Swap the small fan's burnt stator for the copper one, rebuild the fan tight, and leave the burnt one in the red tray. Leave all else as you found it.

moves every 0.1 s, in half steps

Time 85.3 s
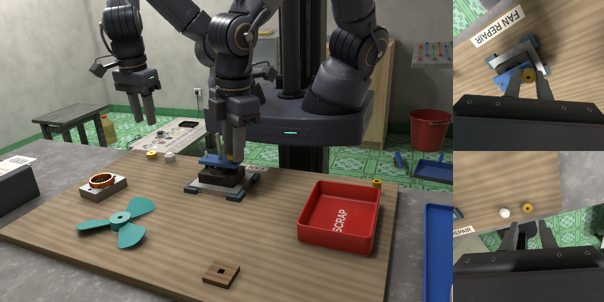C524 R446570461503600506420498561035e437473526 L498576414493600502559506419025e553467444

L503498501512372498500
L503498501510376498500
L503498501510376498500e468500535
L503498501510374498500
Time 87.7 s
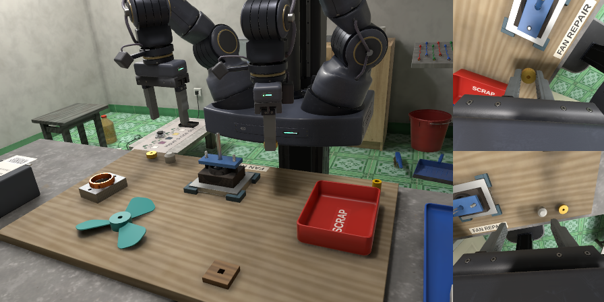C524 R466563441501600504416499554084e436477509 L519573412500600500517500598025e544463467

R601470408496490501500 L611552496499538498500
R599474409496490501504 L607552497499536498500
R596482412496490501500 L597550497500532500500
R580492426496492499500 L575542496500524500500
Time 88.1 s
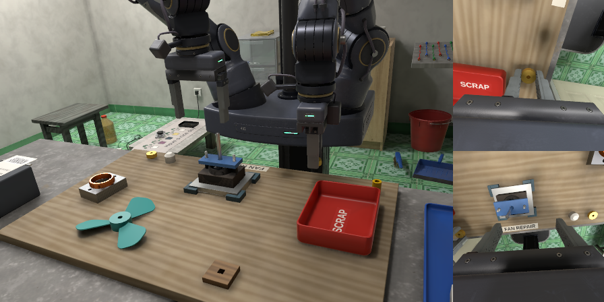C524 R486558423500600502412499548095e443481488 L539583411500600500540500591025e554461457

R554506450496494499500 L547536500500514500500
R527516475 L520528501500506500500
R508514493 L505516502
hold
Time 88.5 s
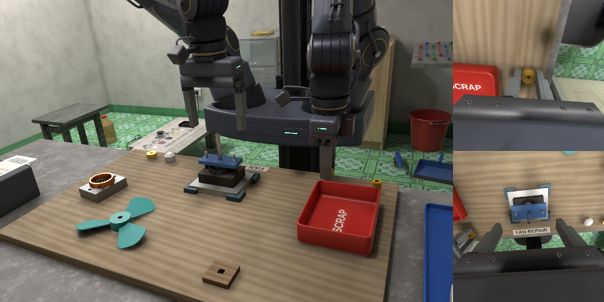C524 R491561417500600500411500546095e447484480 L544589411500600500545500590025e555463451

hold
hold
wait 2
L498498501
R499498504
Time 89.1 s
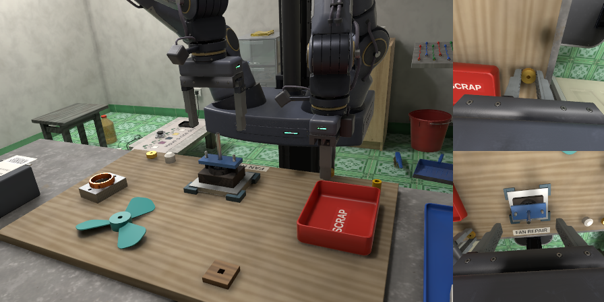C524 R491561418501600500411500546095e447484480 L543588411500600500544500590025e555463451

hold
hold
hold
R501516502
R501536502
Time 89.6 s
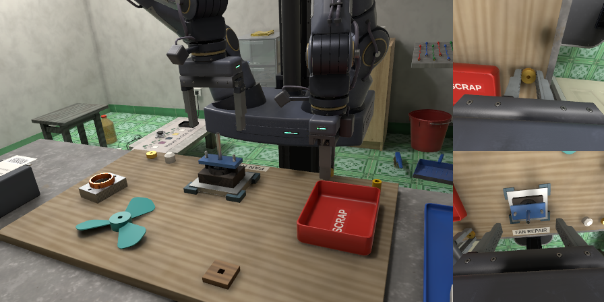C524 R491562418500600500411500546095e447484480 L543588411500600500544500590025e555463451

R500554500500498500500e491526480
R501560502e492530477
R501558502e495526481
R501550502e498522484 L501500502
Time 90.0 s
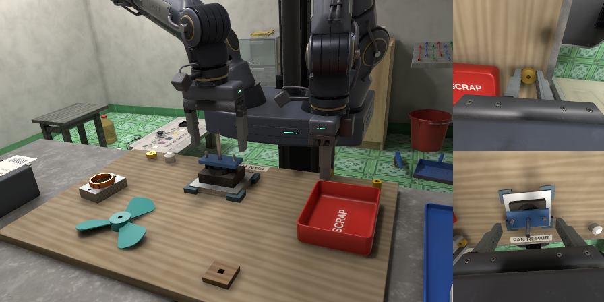C524 R491573418501600500411500545095e445489477 L543589411500600500544500590025e555463451

R501536502e497518486 L501510502501500504500
R501526502 L499520503501500508500
R501514502 L501520502501500508500
R503508501 L501510502
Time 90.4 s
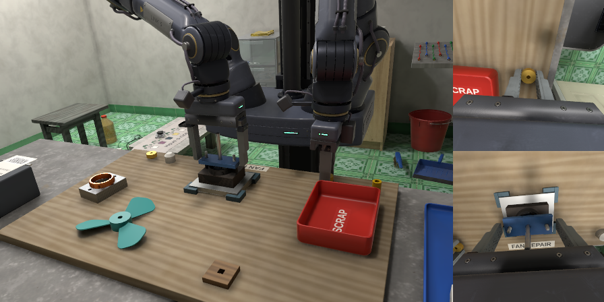C524 R491580418501600500411500545095e445492475 L543592411496600500544501590025e557464447

R501502502
hold
hold
R501498502500500500476 L501500504500500500512
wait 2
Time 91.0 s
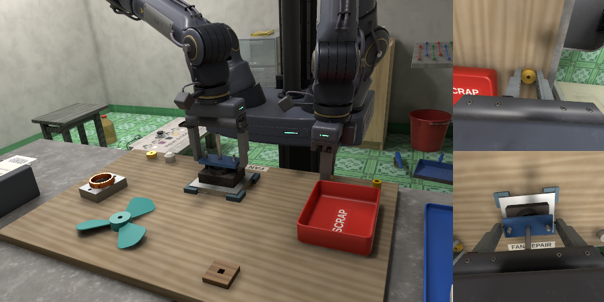C524 R491580418501600500411500545095e445492474 L543592411495600500544502590025e557464447

hold
hold
L500500500
hold
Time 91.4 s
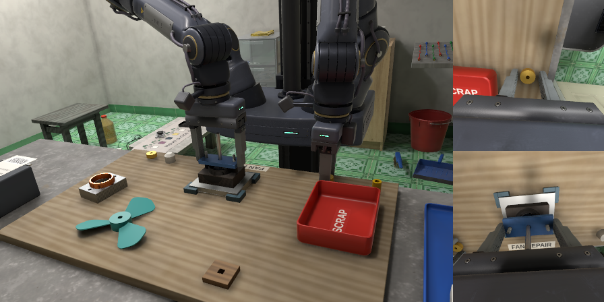C524 R491580418501600500411500545083e445492474 L543592411495600501544501590037e557465447

hold
hold
hold
R501478502
R501458502
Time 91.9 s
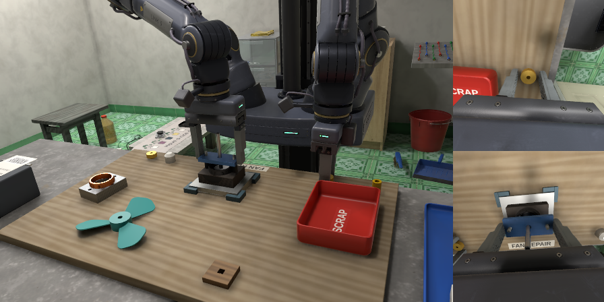C524 R491577418501600500411500545083e445492475 L543592411495600501544501590037e557465447

R501442502
R501438502 L501496502
R501434502 L501484502
R497436503 L497466503500500500497
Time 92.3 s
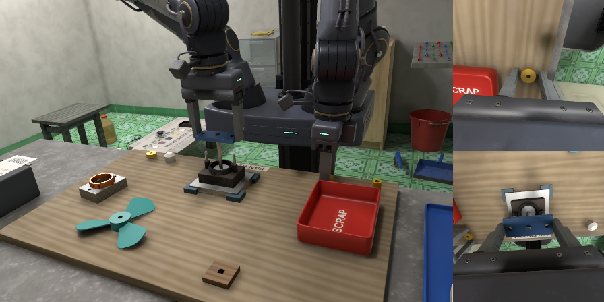C524 R491565418501600500411500545083e446486479 L543590411495600501544501590037e557464448

R479446514 L474446503
R455460527 L444434505499500498500
R419486546 L411432507499502496500
R396512559e450492578 L390438508
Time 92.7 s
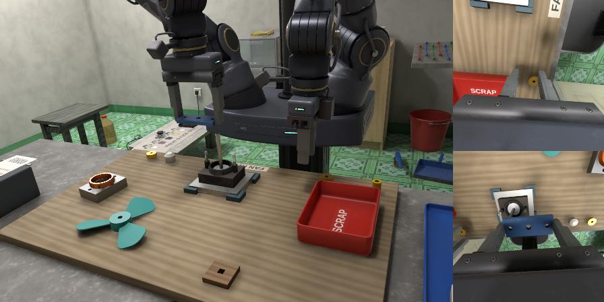C524 R479559424501600500411500545083e442482488 L530577412497600500545501589034e556460458

R387534564e448500579 L377444508501500496489
R389546564501500502500e455502574 L377450508501500496488
R391552563e462502571 L384462508
R390552561e465506568 L398480507499500498500
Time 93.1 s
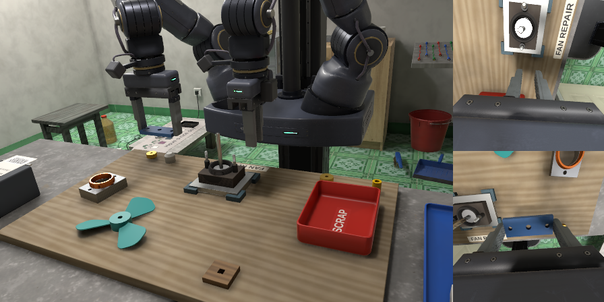C524 R456569437500600500411500545083e433482504 L506569413500600500545500589022e544463465

R390552561 L432502506
R396554559 L465516502
R422566548 L492514501
R448574532
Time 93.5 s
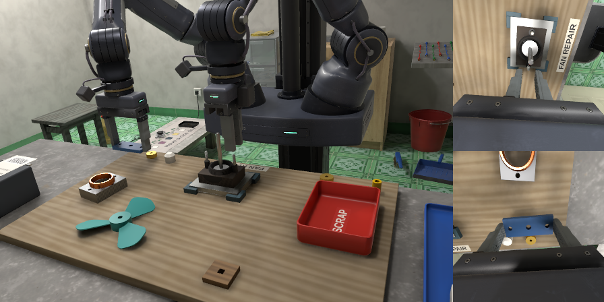C524 R437582447500600500411500545083e427484515 L498571414500600500545500589022e537467465

R476562515
R493542505
R501520502
R504506501
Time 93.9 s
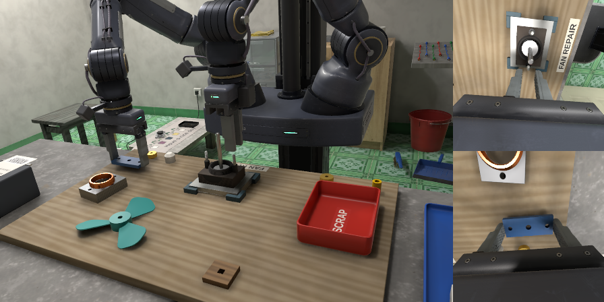C524 R435590448500600500411500545083e424489514 L498571414500600500545500589022e538467465

hold
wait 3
R504496499 L504500501
hold
hold
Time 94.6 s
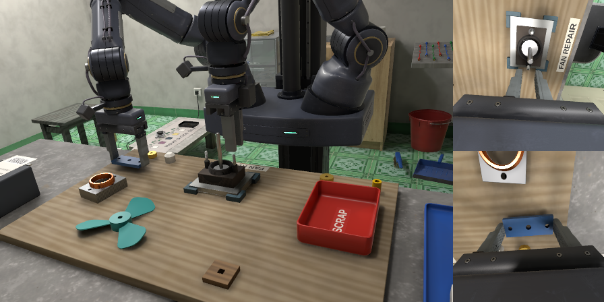C524 R435589448500600500411500545083e424489513 L499571414500600500545500589022e538467465

hold
L504508501
L504520501
L504538501
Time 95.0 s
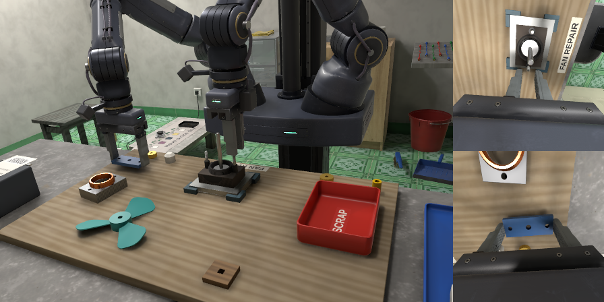C524 R435589448500600500411500545083e424489513 L499574413500600500545500589022e537467464

R503500501 L503550501
R503512501 L503546501
R503522503 L502532499
R503520503 L502518499
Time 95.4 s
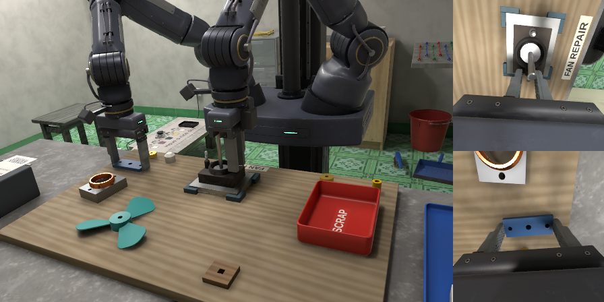C524 R435593448500600500411500545083e423490513 L499582413500600500545500589022e533471461

L503510501
hold
R503500501
hold
R503500501500500500513 L502498499500500500479
